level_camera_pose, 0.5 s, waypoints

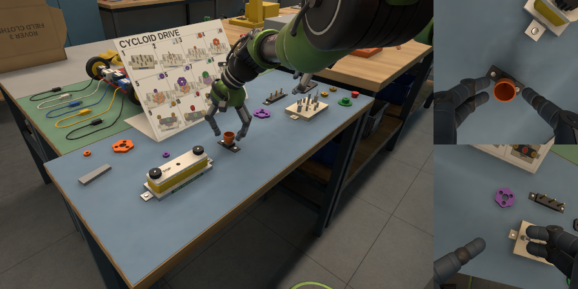R 234 318 768, -30 88 36, 36 -25 90, 49, tips 0 -34 131, 12 33 132, -12 33 132. L 31 401 647, 3 100 -1, -96 4 29, 44, tips 0 31 145, 12 -30 146, -12 -30 146. Base. Camera 449, 0 56 83, 100 0 0
R558579442470588536536475590049t500500500i500500500m500500500 L508600412503600499404504529044t500500500i500500500m500500500 B500500500

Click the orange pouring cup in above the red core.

R559579442470588536536475590049i500501500m500501500 L508602412503600499404504529037t500495500i500504500m500504500
